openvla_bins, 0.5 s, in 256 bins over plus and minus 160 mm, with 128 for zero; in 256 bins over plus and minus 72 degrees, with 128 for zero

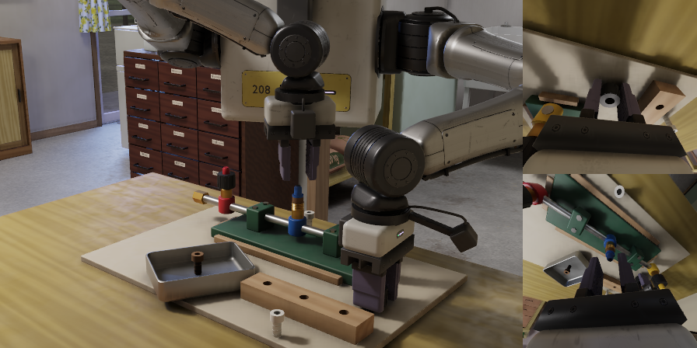R 53 -7 978, 0 96 30, 100 -2 8, 26. L 143 149 844, 0 95 30, -59 24 -77, 28. Base. Camera 417, 0 -96 -29

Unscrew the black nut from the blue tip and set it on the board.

128 135 130 128 128 128 72 128 129 128 128 128 128 113 128 128 128
